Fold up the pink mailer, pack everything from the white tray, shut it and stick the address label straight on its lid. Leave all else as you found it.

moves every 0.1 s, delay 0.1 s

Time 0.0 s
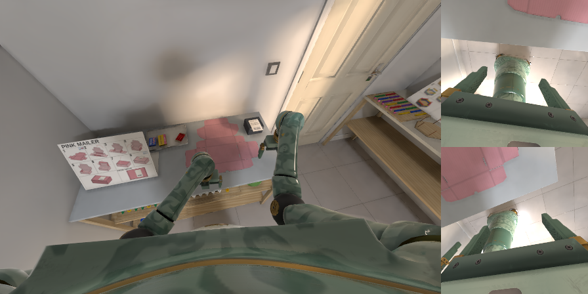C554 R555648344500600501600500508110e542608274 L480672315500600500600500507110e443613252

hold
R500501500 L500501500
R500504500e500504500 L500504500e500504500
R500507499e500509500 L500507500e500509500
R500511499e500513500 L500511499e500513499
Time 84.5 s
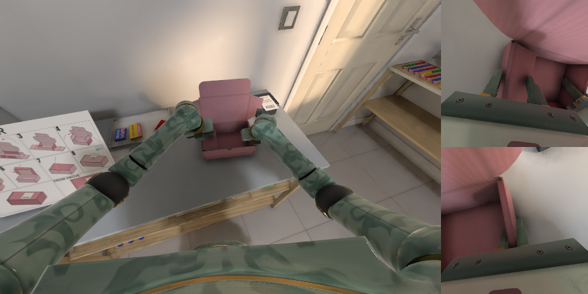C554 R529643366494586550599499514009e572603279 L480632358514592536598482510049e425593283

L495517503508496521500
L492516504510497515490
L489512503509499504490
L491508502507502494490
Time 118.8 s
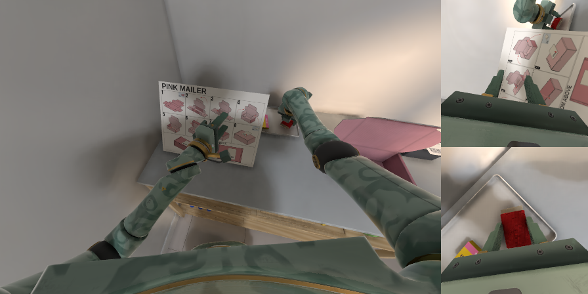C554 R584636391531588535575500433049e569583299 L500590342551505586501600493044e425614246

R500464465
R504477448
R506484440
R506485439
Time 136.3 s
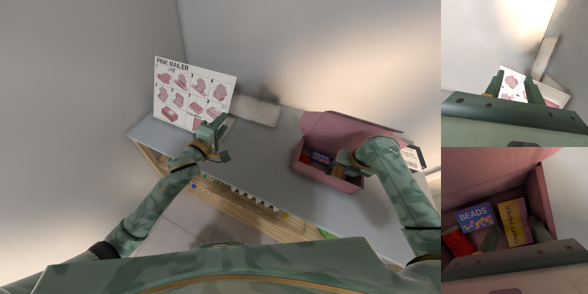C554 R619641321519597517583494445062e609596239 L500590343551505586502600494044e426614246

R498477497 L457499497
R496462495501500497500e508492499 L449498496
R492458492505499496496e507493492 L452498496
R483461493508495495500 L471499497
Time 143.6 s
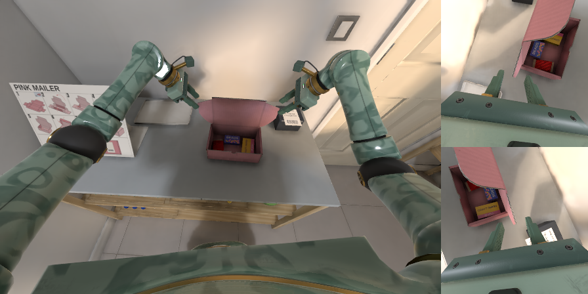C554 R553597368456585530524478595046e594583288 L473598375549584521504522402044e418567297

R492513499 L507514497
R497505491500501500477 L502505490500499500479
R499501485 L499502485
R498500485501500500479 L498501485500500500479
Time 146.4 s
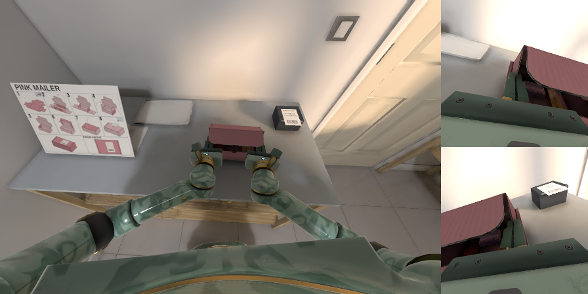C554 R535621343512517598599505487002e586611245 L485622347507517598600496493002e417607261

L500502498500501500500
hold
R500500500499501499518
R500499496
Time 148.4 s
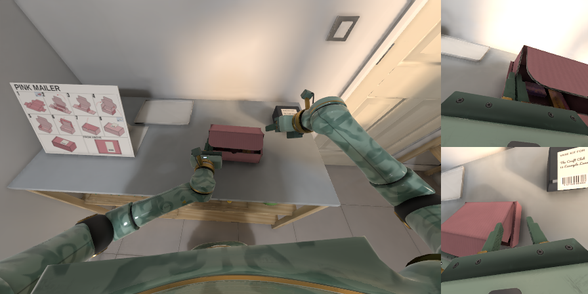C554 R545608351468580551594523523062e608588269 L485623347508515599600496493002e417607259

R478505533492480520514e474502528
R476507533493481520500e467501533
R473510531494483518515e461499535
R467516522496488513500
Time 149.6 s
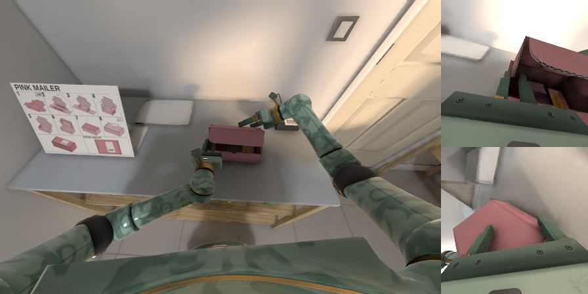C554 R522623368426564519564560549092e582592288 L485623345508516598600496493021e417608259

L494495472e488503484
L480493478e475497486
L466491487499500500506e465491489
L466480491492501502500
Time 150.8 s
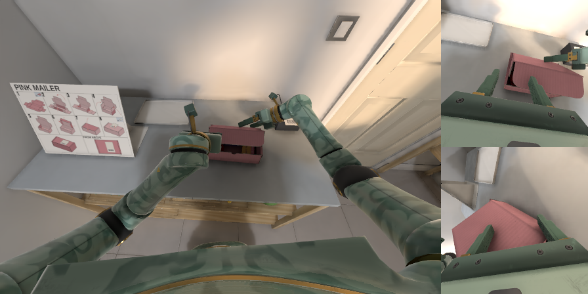C554 R522623368426564518564560549092e582592287 L487598334508564576599500489076e428607264

L549504499498500500517e539493508
L547505498e532492507
L543507499500500500503e527491506
L530514499499500499500
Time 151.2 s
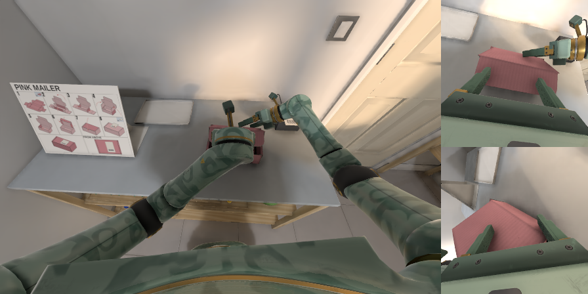C554 R522623368426564519564560549092e582592287 L509599334507568573599501490099e448604269

L515520498498500499500
L505514498498500500500
L501505499
hold
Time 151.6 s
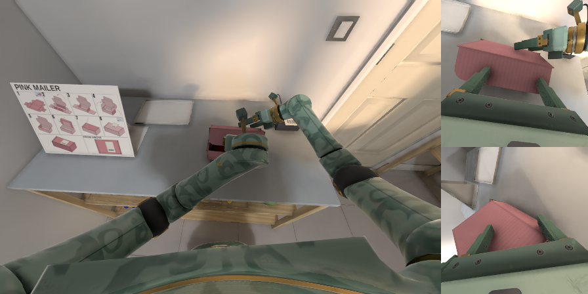C554 R523623368426564518564560549092e582592287 L515605333507569572600500490099e453602269

hold
R500500499 L502508498493500500500
R501500497 L505516496487500501500e511495502
R502500496 L505518495490500501500e502495506
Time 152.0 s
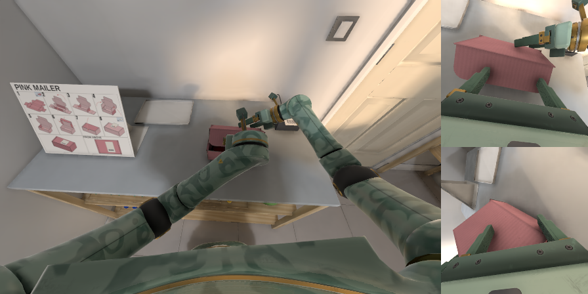C554 R523623367426564518564559549092e582592287 L516608333507575566600500490099e455602268

R502500497 L501517497496500500500e494499505
R501500497 L499516500
R501501496 L500515504
R501501496 L500513509499500500500
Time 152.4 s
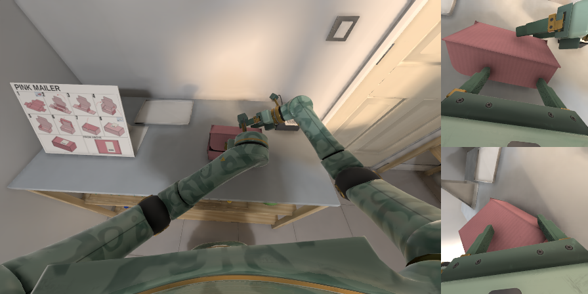C554 R523623366426564519564559549092e583592286 L517615332506578562599500490099e454601270

R502502495 L501511511
R501505496 L500510507
R501509498 L499508501
R500511499 L499507498
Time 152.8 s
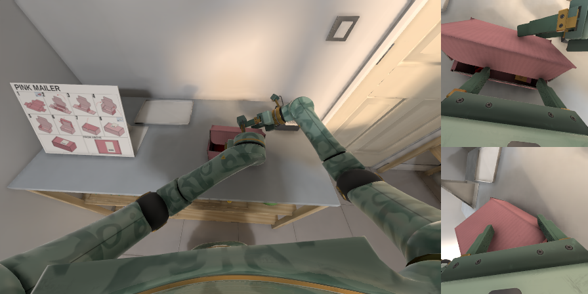C554 R524624366425564519564560549092e584593285 L517620335507579561599500490099e452601272

R499512499 L499506498
R499512498 L499506498
R500512498 L499506498
R499513498 L500506498
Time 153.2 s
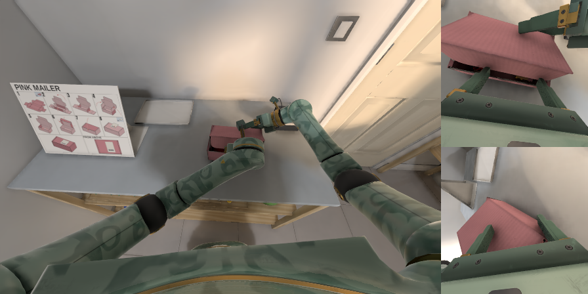C554 R524627366425564519564560549092e583594285 L517623334507579561599500490099e451602271

R499515498 L500506497
R500513498 L499503493
R500513498 L498498490e497504495
R500512499 L497495489
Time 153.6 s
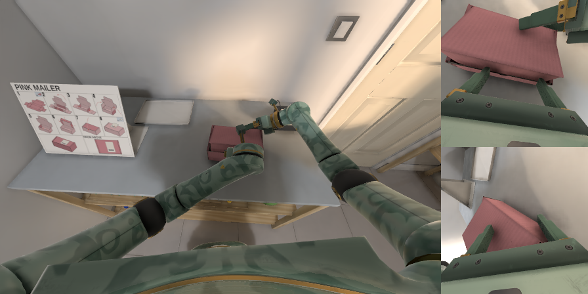C554 R524630367425564519563560549093e582594286 L517625331507579561599500489099e450603269

R500511500 L494493488
R500510500 L488488489
R500510500 L482482492
R500510500 L479479493
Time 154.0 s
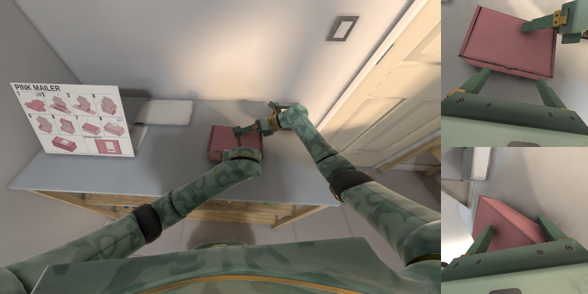C554 R524633367425563518563561549093e580595286 L512621326507579561599500490099e448606266

R500511500 L480480494
R500511501 L487488497
hold
hold
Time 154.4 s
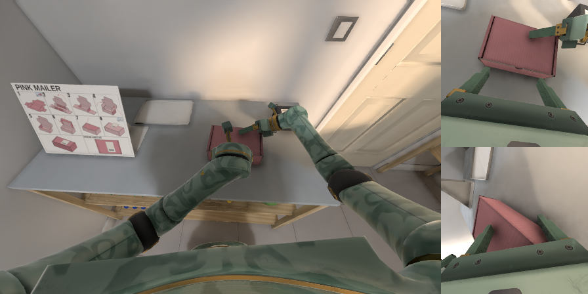C554 R524634367424562518562562549093e580595286 L506614324507579561599499490099e447608262

R501509500
R501509500501500496500
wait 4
L500500502
L500501502
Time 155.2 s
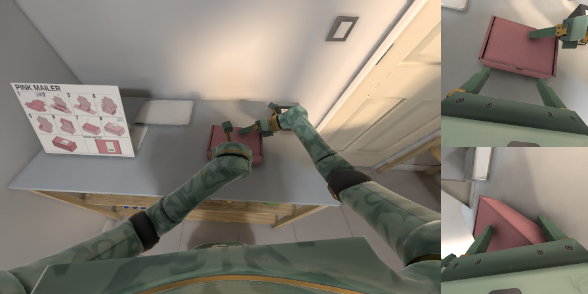C554 R524634367423562518561562549093e580595286 L506614324506579561600500490099e447608262

L500501502
hold
hold
hold
R501499503 L478500499
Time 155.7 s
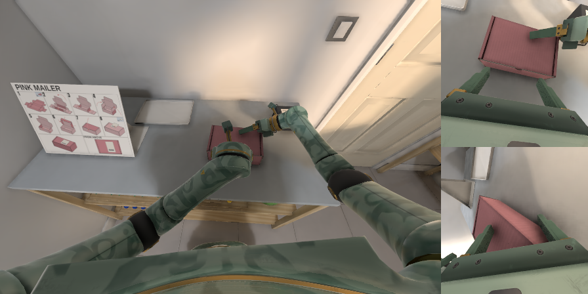C554 R524634367423562518561562549093e580595286 L506614325506579561600500490099e447608262

R503487505 L457500497
R505472505 L449500496
R508463501502500498494 L452499496e461504488
R518462499506498495500 L471499497
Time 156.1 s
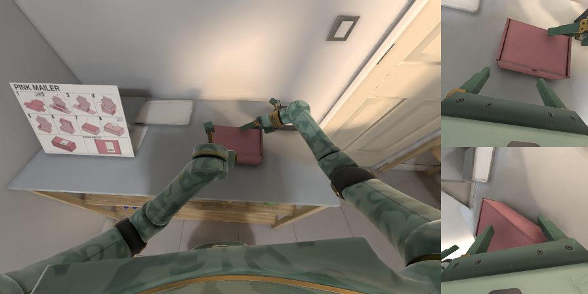C554 R525627368425564518563560549092e582593287 L491614323507579561599499490099e436611257

R528464499512497491485 L490500499
R535477499518495486500
R538489500522494483486
R538494501524493482500e520502481
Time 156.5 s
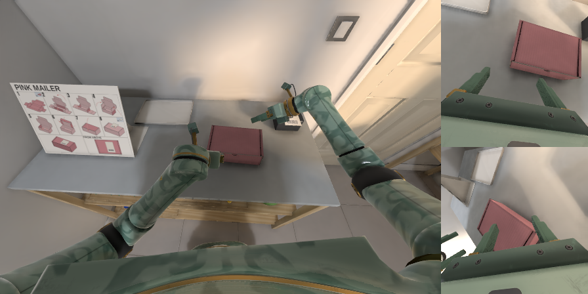C554 R536614368434570527568541561071e593588284 L483614322506579561599500490099e429611255

R539495502524493481486e518504478
R539494502524494481500
R539493501524493482492
R538493501524493482500
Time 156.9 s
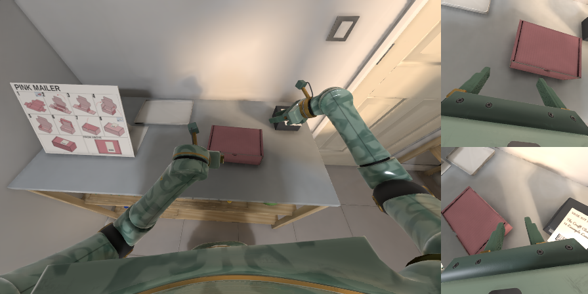C554 R553611368450572548566496575043e602589275 L483614322506579561600500490099e430611255

R538492501525494481500
R538492501525494481500
R538491501524494482500
R537491501524494482500e509503472
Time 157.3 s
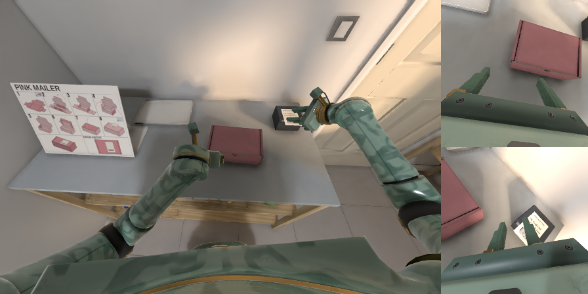C554 R570607369464562570551451571035e610589263 L483614322506579561599500490099e430611255

R537491501525494481497e507503473
R537490500525494481500e509498475
R535490500524493482500e512492479
R531492500521494484500e515485485
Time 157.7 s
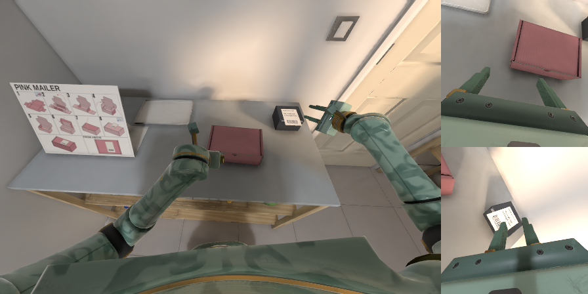C554 R587603370471541586526417549032e614589251 L483614322506579561599500490099e430611255

R527493500518496487500e512486490
R523494499516497488500e498504492
R514496499510498492500e492512495
Re496506499
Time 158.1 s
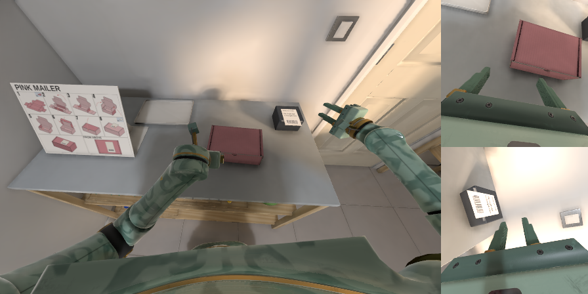C554 R599600370471522593503403524032e618586246 L483614322506579561600500490099e429611256

R500499500
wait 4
L499500499
hold
hold
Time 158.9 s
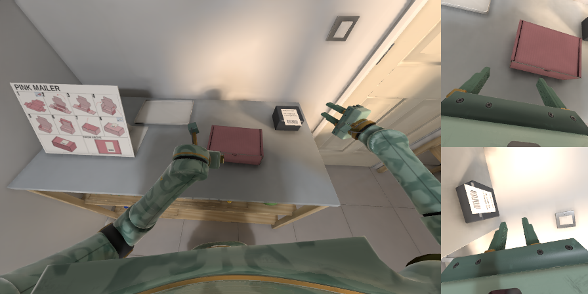C554 R600599369470520593501402521032e617587245 L483614322506579561600500490099e430611255

hold
R487518498500500500503
R475537497500500500504
R471543497
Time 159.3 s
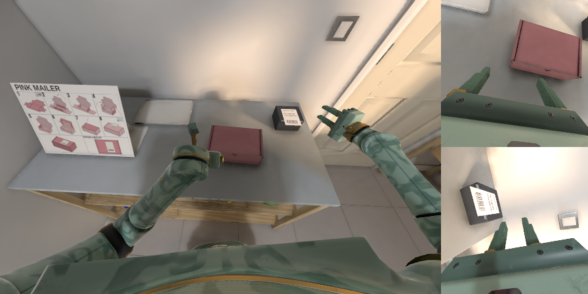C554 R596605369470520593501402521036e615589245 L483614322506579561600500490099e429611255

R471541496500499500500
R475536498
R479530502
R485517508
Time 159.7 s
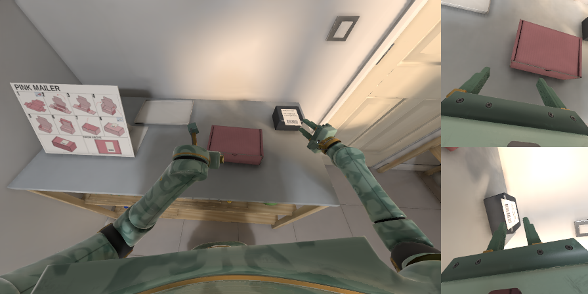C554 R585622368469520593501402521036e602601245 L483614322506579561600500490099e429611255

R492506513
R497500514
R498499513
R498499508
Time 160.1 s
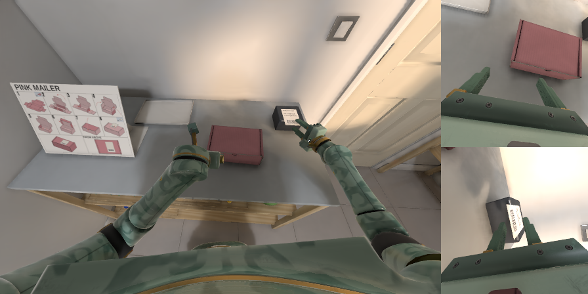C554 R581625374469520593501402521036e596604250 L483614322506579561600500490099e429611255

R499499502500500500464
L500499499
hold
hold
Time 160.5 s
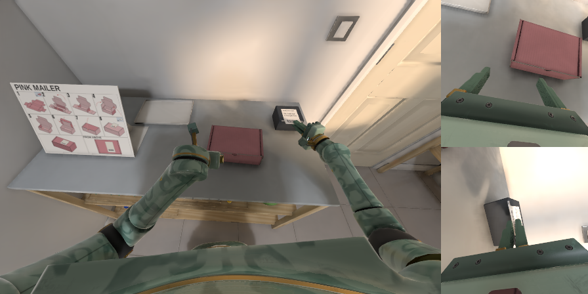C554 R581625375469520593501402521000e596604252 L483614322506579561600500490099e429611255

hold
hold
R500490501 L505496515497505501471
R501479503 L510493531493510502460
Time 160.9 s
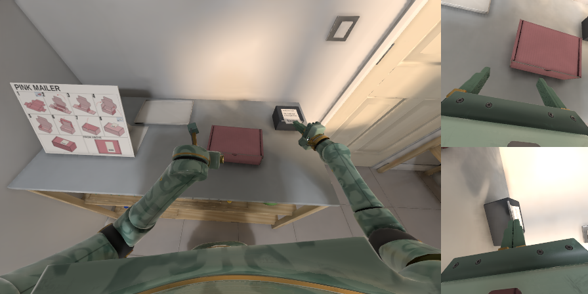C554 R581624375469520593501402521000e596604252 L484614323507580560599500489099e430611255

R501471502 L511491537491511503460
R499465498 L511490537490512503473e514476539
R491461492 L512489539490513503500
R483461487 L512488541490513503500
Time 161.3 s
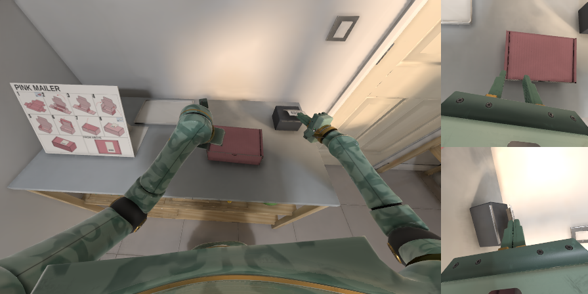C554 R580611375469520593500402521000e603599252 L488611339512588547596502471036e436604270

R473468479 L512488542490514502500
R465474472e473522482 L511488538491513502500
R460475469e468522482 L507492523495508501500
R462477471e470518485 L502496507
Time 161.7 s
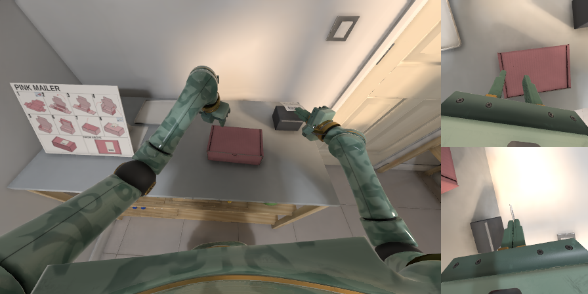C554 R568597365470520593500402521000e596605245 L493606356516594530589500454036e443587287

R476486482e481510492
R491496494
hold
R500500500
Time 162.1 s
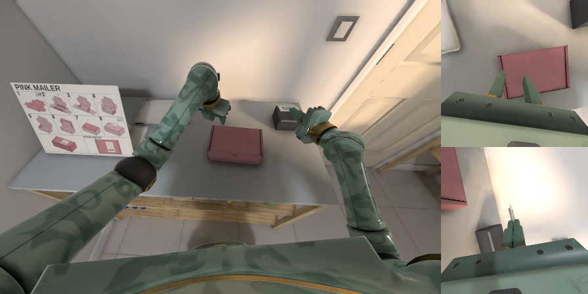C554 R560592359470520593500402521000e588610241 L494606357516594530588500453036e444585289

hold
Re519490500
Re537480501
Re540476503
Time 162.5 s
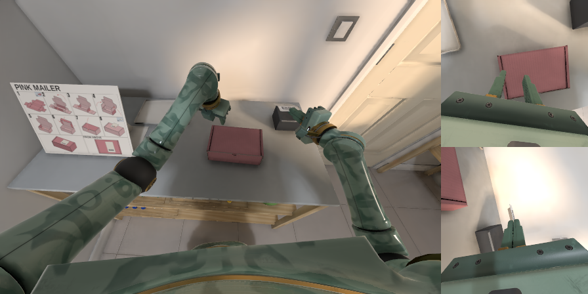C554 R560592359469520593501402521000e591608241 L494606357516594530588500453036e444585289

R500499499e536475505
Re532474506
Re529474507
R500499500e525474508
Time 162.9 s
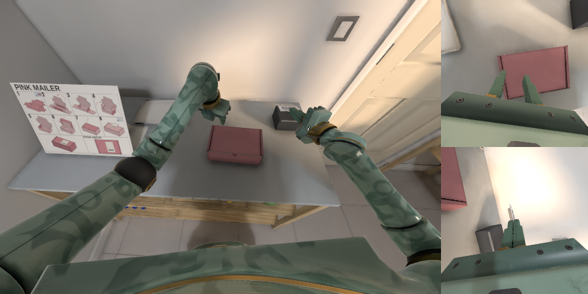C554 R560592358469520593501402521000e607598243 L494606357516594530588500453036e444585289

Re522474509
Re519476509
hold
hold
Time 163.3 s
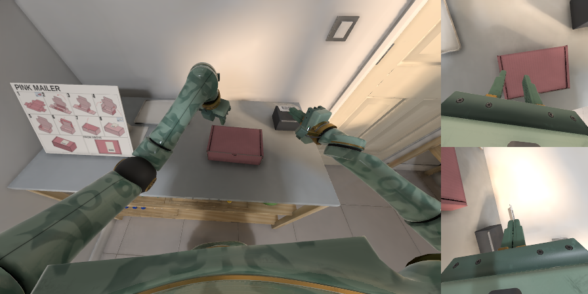C554 R560592359469520593501402521000e617587247 L494606357516594530588500453036e444585289

hold
R478506492500501500500
R457512484500502500500
R449513482500503500500
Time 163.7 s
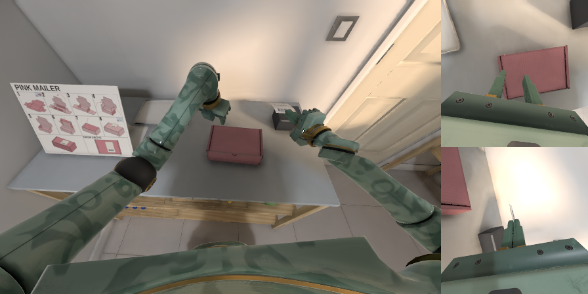C554 R553594356470520593501402521000e614589247 L493606357516594530588500453036e443585289

R449513482
R449513482500502500500
R450514482500502500500
R450514481500502500500
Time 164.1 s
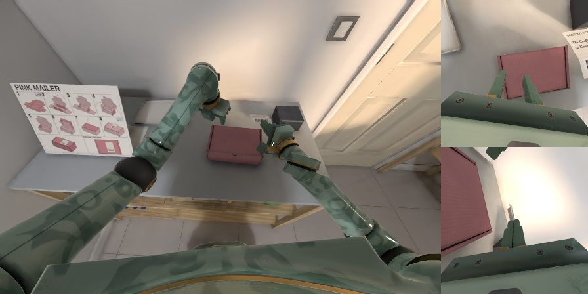C554 R531600348474520594502402521000e595606244 L493606357516594530588500453036e443585289

R453513482500502500500
R471507489
hold
hold
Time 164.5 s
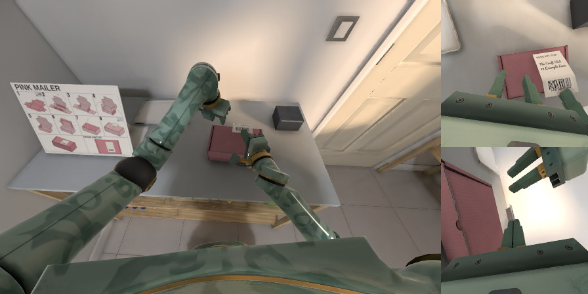C554 R516604343476520595502402521000e576614239 L494606357516594530588500453036e444585289

R501500500
hold
L500499500e487492507
Le475483514
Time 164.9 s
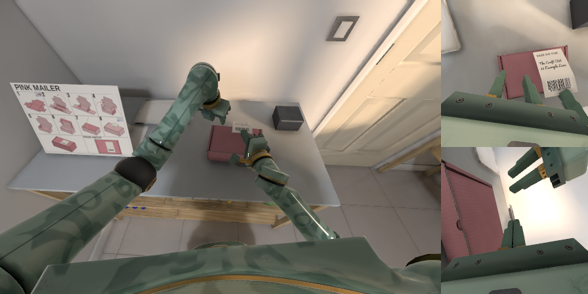C554 R516605343476520595502402521000e576614239 L494606357517594530588500453036e444585289

Le473478515
Le475476515
L500499500e477473514
Le480471513
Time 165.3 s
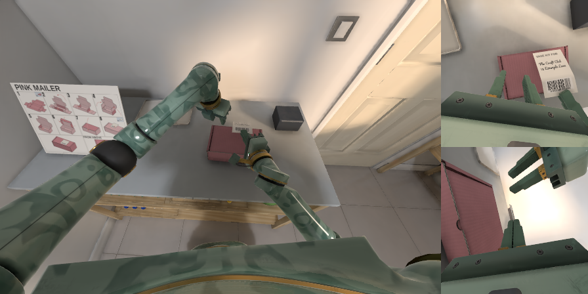C554 R516605343476520595502402521000e576614239 L494606357516594531588501453036e433577295

Le482469512
L500499499e485468511
Le488468509
Le493477506
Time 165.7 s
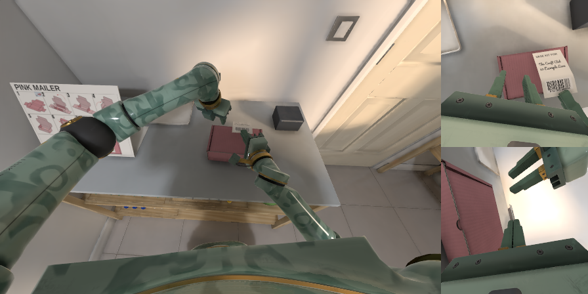C554 R516604343476520595502402521000e576614239 L494606357516594530588501453036e425563300

hold
hold
hold
R499512498500501500500
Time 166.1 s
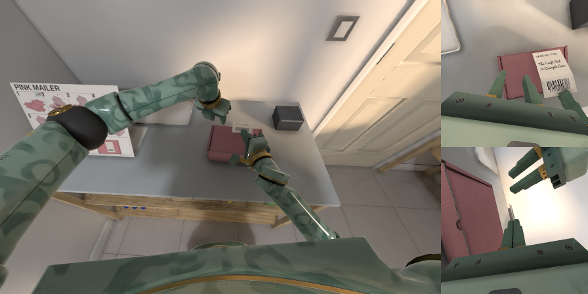C554 R516604343476520595502402521000e576614239 L494606357516594530588500453036e423557302

R497524496
R497525495e498500489
R499521494 L500499500
R500519494
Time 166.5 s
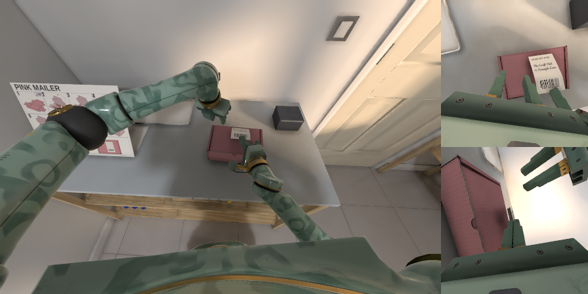C554 R515613341477520595502402521000e574615235 L494606357516594530588500453036e423558302

R499518494 L503501500
R499515495 L516508502
R500513496 L531517504
R501510498 L538521505
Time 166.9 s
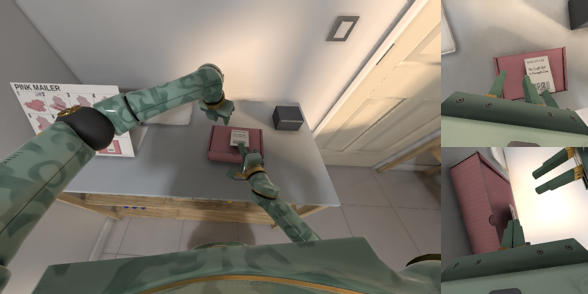C554 R515621339477520595502402521000e573615231 L499608358516594530588500453036e427558302

R500506499 L539521505
R499503499 L536521505
L532522504
L520522502
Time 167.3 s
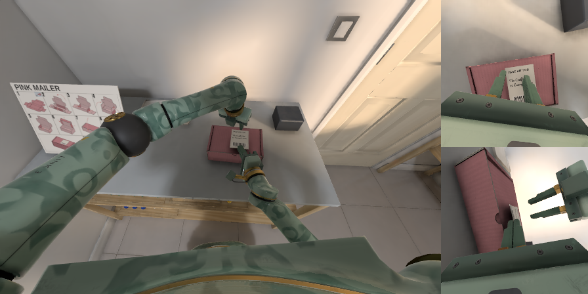C554 R514624339477520595502402521000e572615229 L515618360516594529588500453036e446562301

L508522500
L502518500
L500512500
L500506500
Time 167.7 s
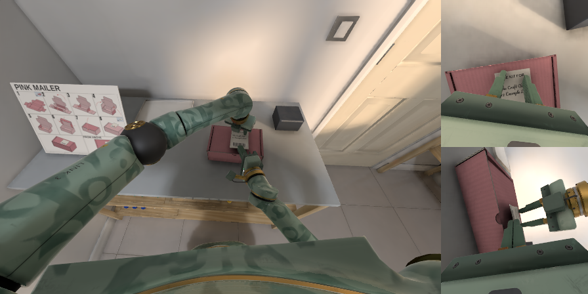C554 R514624339477520595502402521000e572615229 L519627361516594530588500453036e455565298

hold
hold
R501498499500500500510
R501496499500500500513
